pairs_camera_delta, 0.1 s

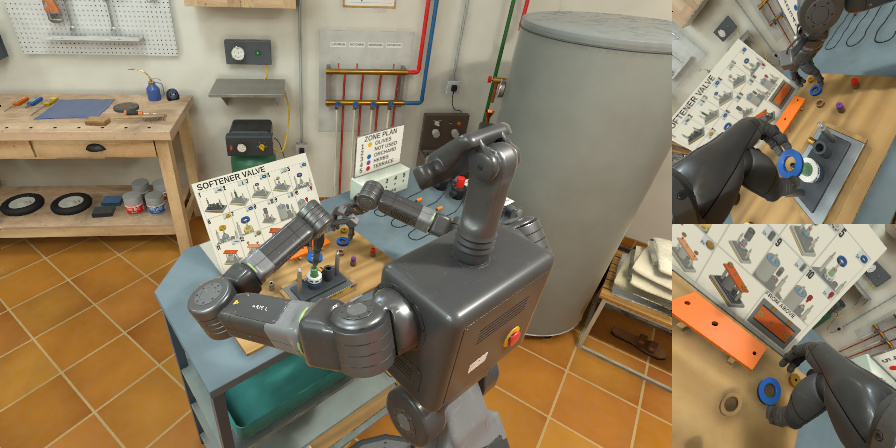R 23 28 1455, -3 82 57, -64 -45 62, 61, tips 15 8 124, 24 85 126, 6 85 125, -10 40 66, -22 39 59. L -62 87 1192, -4 82 57, 17 56 -81, 37, tips 14 -17 125, 24 -69 126, 6 -69 125, -10 -43 56, -22 -41 51. Base. Camera 908, 3 -82 -57

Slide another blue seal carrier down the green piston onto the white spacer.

R: position x=+0 y=+0 z=+0 grip=+1 thumb thumb_x=+0 thumb_y=+0 thumb_z=+0 index index_x=+0 index_y=-1 index_z=+0 middle middle_x=+0 middle_y=+0 middle_z=+0 ring ring_x=+0 ring_y=-1 ring_z=-1 little little_x=+0 little_y=+0 little_z=+0 | L: position x=-1 y=+10 z=+8 rotation rx=+0.0 ry=-0.4 rz=+0.6 grip=-15 thumb thumb_x=+1 thumb_y=-18 thumb_z=-3 index index_x=-1 index_y=+8 index_z=-2 middle middle_x=+0 middle_y=+8 middle_z=-2 ring ring_x=+0 ring_y=+1 ring_z=+0 little little_x=+1 little_y=+0 little_z=+0 | base forward=+0 left=+0 turn_left=+0.0
